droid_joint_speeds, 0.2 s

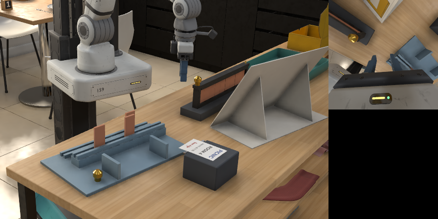R joints -11 16 115 0 49 135, 502 87 186, 0 0 -100, 83 -56 0, 39. Torso joints 481. Base. Camera 1706 -864 732, -74 54 -40, 58 82 4

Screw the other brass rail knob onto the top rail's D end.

[0.48, 0.15, -0.22, -0.05, 0.10, -1.10, 0.64, 0.000, 0.000, 0.000, 0.00]
